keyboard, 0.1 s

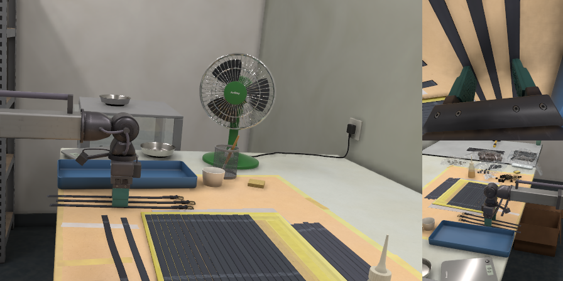R -195 407 1119, 0 100 0, -21 0 98, 61. Camera 1171, 2 21 98, 100 -10 0

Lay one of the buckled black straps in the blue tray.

> r2
